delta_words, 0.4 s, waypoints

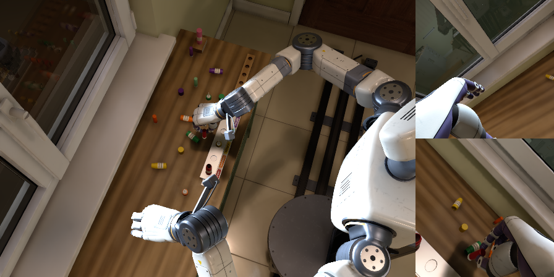R -5 1272 591, 0 100 0, -99 0 11, 2, tips 15 34 124, 16 58 125, 6 44 69, -10 40 61, -21 39 55. L -97 972 204, 0 100 0, 94 0 -33, 96, tips 15 12 123, 21 -106 124, 4 -106 125, -13 -107 122, -28 -104 102. Base. Camera 2144, 1 92 40, 100 -1 0

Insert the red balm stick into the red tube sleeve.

R right 13 up 34 near 97 cw 3 close 2t501513496i502487495m500500496r500501496l500500498 L right 0 B500500500
